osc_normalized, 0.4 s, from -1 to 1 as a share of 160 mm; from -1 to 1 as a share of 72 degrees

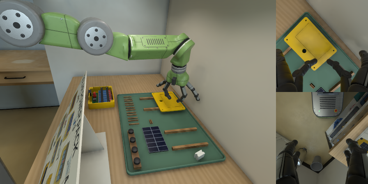R 378 -91 946, 0 0 -100, 0 100 0, 126, tips 18 -74 147, 18 74 147, -18 74 147, -18 -74 147. L 397 771 880, -4 25 -97, 100 9 -1, 126, tips 18 98 131, 18 -104 128, -18 -21 147, -18 22 147. Base. Camera 628 169 1237, -53 69 -49, 78 63 5

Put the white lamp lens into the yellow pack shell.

[0.000, 0.000, 0.000, 0.000, 0.000, 0.000, -1.00, 0.000, 0.000, 0.000, 0.000, 0.000, 0.000, 0.000, 0.000, 0.000, 0.000, 0.000, 0.000, 0.477, -0.334, -0.016, -0.007, -0.003, -0.123, -1.00, 0.000, 0.000, 0.000, 0.000, 0.000, 0.000, 0.000, 0.000, 0.000, 0.000, 0.000, 0.000, 0.000, 0.000, 0.000]
